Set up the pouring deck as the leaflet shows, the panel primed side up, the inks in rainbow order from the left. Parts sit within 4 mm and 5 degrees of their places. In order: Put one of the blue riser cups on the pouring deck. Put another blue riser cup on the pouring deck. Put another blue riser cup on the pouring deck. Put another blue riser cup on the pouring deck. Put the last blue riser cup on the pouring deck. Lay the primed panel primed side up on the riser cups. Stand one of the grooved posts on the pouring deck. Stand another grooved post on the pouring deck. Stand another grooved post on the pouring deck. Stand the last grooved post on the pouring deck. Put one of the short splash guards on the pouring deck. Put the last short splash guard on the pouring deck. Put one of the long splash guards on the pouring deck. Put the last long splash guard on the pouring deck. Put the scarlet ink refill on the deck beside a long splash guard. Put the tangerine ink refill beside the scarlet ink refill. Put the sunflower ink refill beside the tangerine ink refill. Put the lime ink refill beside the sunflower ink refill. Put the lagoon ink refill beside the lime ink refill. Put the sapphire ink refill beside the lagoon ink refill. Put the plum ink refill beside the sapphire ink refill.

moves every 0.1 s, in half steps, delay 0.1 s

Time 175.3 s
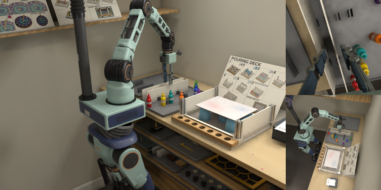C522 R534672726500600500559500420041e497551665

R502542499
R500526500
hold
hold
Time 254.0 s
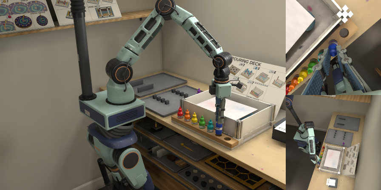C522 R583670583500600500514500401018e526547625

hold
hold
hold
R500502500
R500506500
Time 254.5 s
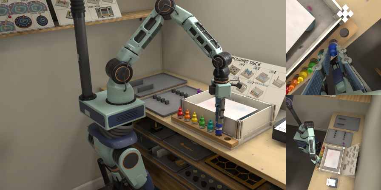C522 R583670583500600500514500401018e526547625

R501510502
R500512500
R500512500
R500512500
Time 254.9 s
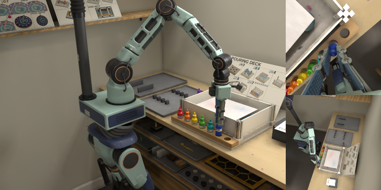C522 R583672584500600500514500401018e527548625

R500510500
R500510500
R500510500
R500512500
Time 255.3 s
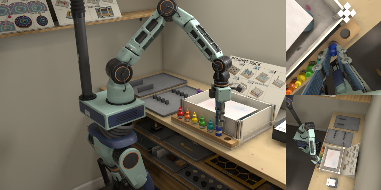C522 R583675584500600500514500401018e528549625

R500512500
R500512500
R500510500
R500508500
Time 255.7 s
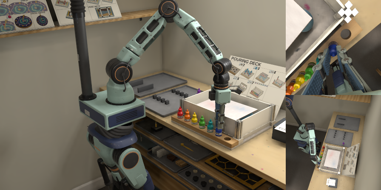C522 R583677584500600500514500401018e530550624

hold
R500500500
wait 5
R500500500500500500514
hold
hold
hold
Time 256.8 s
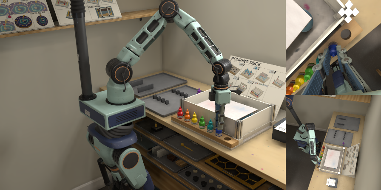C522 R583678584500600500514500401018e530551624

hold
hold
R500492500
R500468500
